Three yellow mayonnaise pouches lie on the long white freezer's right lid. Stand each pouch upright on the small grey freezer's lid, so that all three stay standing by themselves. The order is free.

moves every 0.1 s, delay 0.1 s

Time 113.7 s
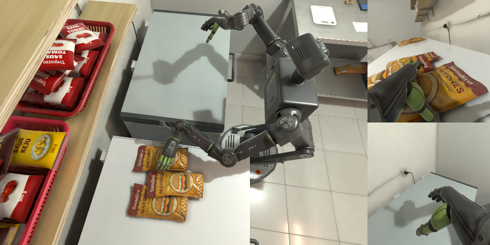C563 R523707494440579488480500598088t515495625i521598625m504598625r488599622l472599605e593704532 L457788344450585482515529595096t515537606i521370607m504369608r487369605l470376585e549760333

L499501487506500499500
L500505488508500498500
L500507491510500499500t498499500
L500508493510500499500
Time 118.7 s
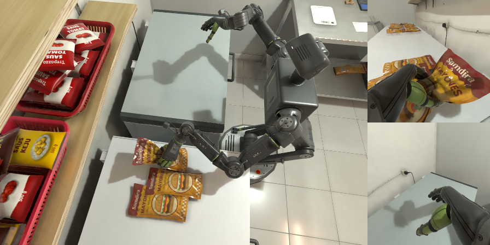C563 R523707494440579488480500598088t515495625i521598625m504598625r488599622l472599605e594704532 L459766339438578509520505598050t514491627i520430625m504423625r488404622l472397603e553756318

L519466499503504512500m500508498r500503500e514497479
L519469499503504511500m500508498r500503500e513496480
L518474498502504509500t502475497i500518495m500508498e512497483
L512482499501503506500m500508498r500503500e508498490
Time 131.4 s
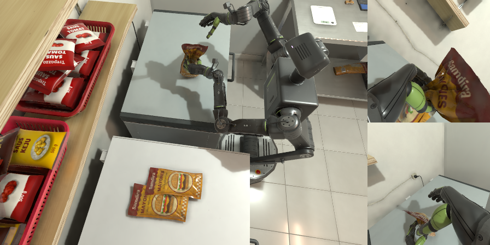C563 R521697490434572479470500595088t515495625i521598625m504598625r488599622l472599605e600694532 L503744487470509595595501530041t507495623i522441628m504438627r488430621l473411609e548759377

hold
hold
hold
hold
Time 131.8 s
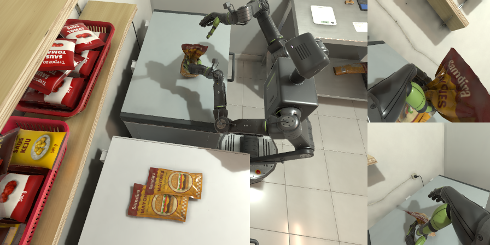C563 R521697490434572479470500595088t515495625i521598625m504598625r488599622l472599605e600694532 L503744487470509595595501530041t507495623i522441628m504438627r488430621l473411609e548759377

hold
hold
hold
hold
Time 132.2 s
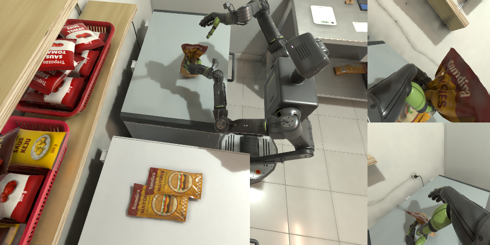C563 R521697490434572479470500595088t515495625i521598625m504598625r488599622l472599605e600694532 L503744487470509595595501530041t507495623i522441628m504438627r488430621l473411609e548759377

hold
hold
hold
hold
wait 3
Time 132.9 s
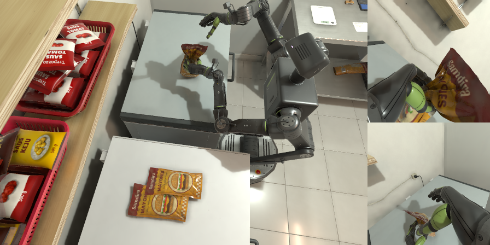C563 R521697490434572479470500595088t515495625i521598625m504598625r488599622l472599605e600694532 L503744487470509595595501530041t507495623i522441628m504438627r488430621l473411609e548759377

hold
hold
hold
hold
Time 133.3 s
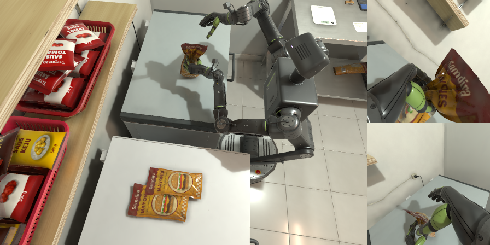C563 R521697490434572479470500595088t515495625i521598625m504598625r488599622l472599605e600694532 L503744487470509595595501530041t507495623i522441628m505438627r488430621l473411609e548759377

hold
hold
hold
hold
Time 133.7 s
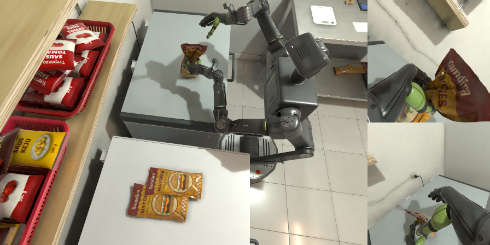C563 R521697490434572479470500595088t515495625i521598625m504598625r488599622l472599605e600694532 L503744487470509595595501530041t507495623i521441628m505438626r488430621l473411609e548759377

hold
hold
hold
hold
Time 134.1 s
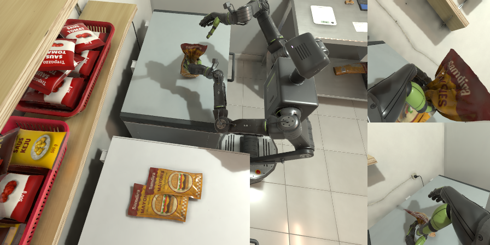C563 R521697490434572479470500595088t515495625i521598625m504598625r488599622l472599605e600694532 L503744487470509595595501530041t506495623i521441628m505438626r488430621l473411609e548759377

Lr500501500
hold
hold
hold
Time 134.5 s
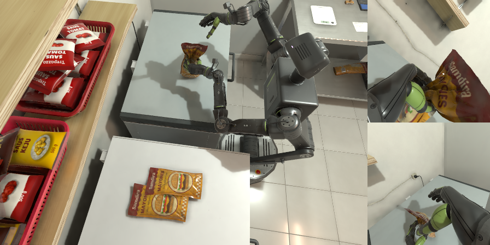C563 R521697490434572479470500595088t515495625i521598625m504598625r488599622l472599605e600694532 L503744487470509595595501530041t506495623i521441628m505438627r488430622l473411609e548759377

L501497499498500498500e496492501
L501499499495500497500e492485500
L501500498494500496500r500501500
L501501497494500496500e493485500
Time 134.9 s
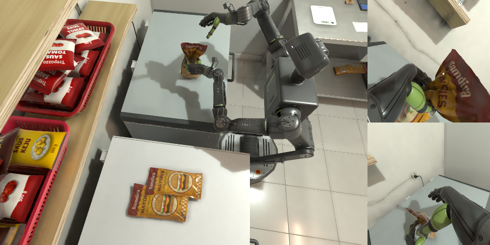C563 R521697490434572479470500595088t515495625i521598625m504598625r488599622l472599605e600694532 L503745488470515594595500530041t506495623i521441628m505438627r488430622l473411609e546756376

L501501498496500498500e494486500
L501501498e496491500
L501502498r500501500e497494500
L502502498e497494500
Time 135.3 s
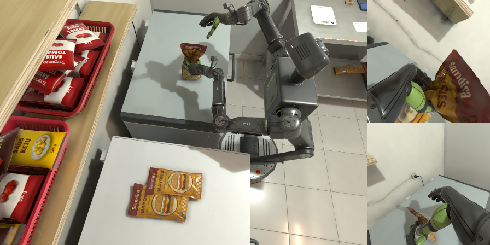C563 R521697490434572479470500595088t515495625i521598625m504598625r488599622l472599605e600694532 L503747487471521593595499530041t506495623i521441628m505438627r488431622l473411609e544751376

L502502498e499497500
L501502498
L501502498r500501500
L501503498
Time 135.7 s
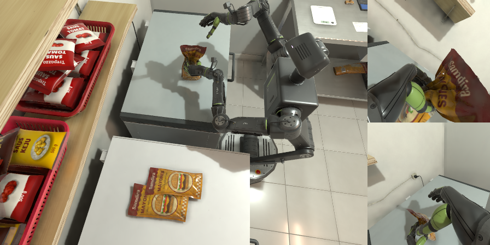C563 R521697490434572479470500595088t515495625i521598625m504598625r488599622l472599605e600694532 L503749487471521593595499530041t506495623i521441628m505438627r488431622l473411609e543750375

L501496498r500501500
Lr500501500
hold
Lr499502499
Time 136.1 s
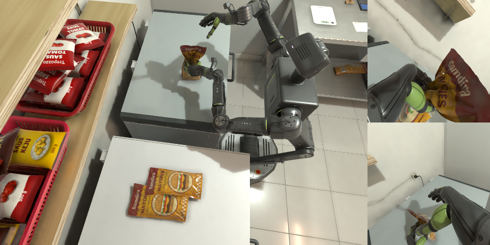C563 R521697490434572479470500595088t515495625i521598625m504598625r488599622l472599605e600694532 L503749487471521593595499530041t507495623i522441628m505438627r488432622l473411609e543751375

hold
hold
Lr500501500
hold
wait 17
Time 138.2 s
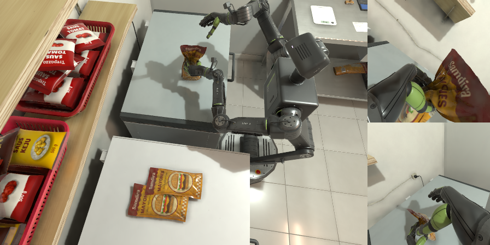C563 R521697490434572479470500595088t515495625i521598625m504598625r488599622l472599605e600694532 L503749487471521593595499530040t507495623i521443627m504438627r488432622l473411609e543751375

hold
hold
hold
hold
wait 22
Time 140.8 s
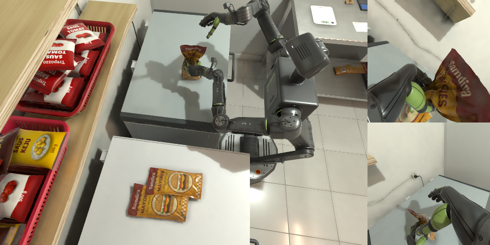C563 R521697490434572479470500595088t515495625i521598625m504598625r488599622l472599605e600694532 L503749487471521593595499530040t507495623i521443627m504438627r488432622l473411609e543751375

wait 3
R497501497500501499500i500498500m500498500r500498500 L501497497501501499500
R492504495500502499500t500502500m500499500l500498501 L501498496501502499500
R488509494501503498500t500509501i500495501m500497500r500498500 L501499494502502500500
R486514494501504497500t500501500i500499500m500499500 L501499493502503500500e502509493
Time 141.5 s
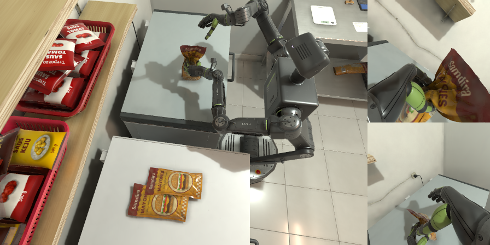C563 R518699489435573481472500596085t515496625i521596625m504597625r488597622l472598606e598693531 L503749487472521594596499528040t507495623i521443627m504438627r488432622l473411609e543751374

R488518494501505496500t500508501i500495501m500496500 L501500493502503500500e503511492
R491520495501505497500t500498500i500501500m500499500 L501500493502503500500e503510492
R495521496501505497500t500505500i500497500m500498500 L502500493502504500500e502507492
R497522497501504496500t500496499i500502499m500501500e494500496 L502500494502503500500e500504492
